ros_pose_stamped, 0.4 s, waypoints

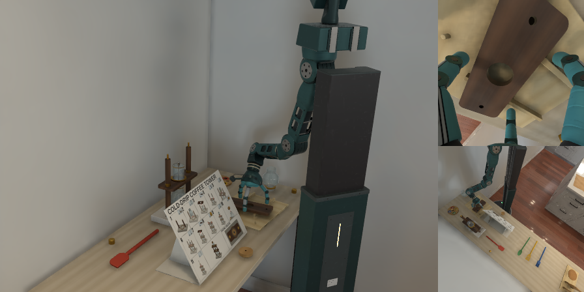R 352 110 45, 0 0 -100, 70 -71 0, 136, tips 0 -77 152, 66 38 152, -66 38 152. Base. Camera -1493 1046 1094, 86 -36 -35, -37 -93 3
pose: {position: {x: 0.3519, y: 0.1101, z: 0.0452}, orientation: {x: 0.926, y: 0.378, z: -0.001, w: 0.001}}
gripper: {position: 0.1360}
thumb: {thumb_x: 0.0000, thumb_y: -0.0765, thumb_z: 0.1524}
index: {index_x: 0.0658, index_y: 0.0380, index_z: 0.1522}
middle: {middle_x: -0.0661, middle_y: 0.0382, middle_z: 0.1523}
base: {forward: 0.0000, left: 0.0000, turn_left: 0.000}

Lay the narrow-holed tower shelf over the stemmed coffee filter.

pose: {position: {x: 0.3509, y: 0.1104, z: 0.0391}, orientation: {x: 0.926, y: 0.378, z: -0.001, w: 0.001}}
gripper: {position: 0.1282}
thumb: {thumb_x: 0.0000, thumb_y: -0.0715, thumb_z: 0.1524}
index: {index_x: 0.0618, index_y: 0.0355, index_z: 0.1522}
middle: {middle_x: -0.0622, middle_y: 0.0357, middle_z: 0.1523}
base: {forward: 0.0003, left: 0.0000, turn_left: 0.000}
